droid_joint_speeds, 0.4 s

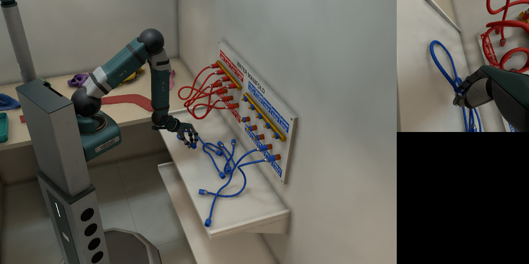R joints 19 50 134 -50 -31, 475 -145 847, 11 -36 -93, 99 10 8, 14, tips 15 32 126, 22 61 128, 3 62 128. Torso joints 718. Base. Camera -600 -1247 2046, 58 56 -59, 70 -72 0

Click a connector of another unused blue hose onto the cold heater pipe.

[0.17, -0.88, 0.09, 0.93, -0.18, 0.99, 0.000, 0.000, 0.000, 0.000, 0.000, 0.000, 0.000, 0.000, 0.000, 0.000, 0.000, 0.000, 0.000]
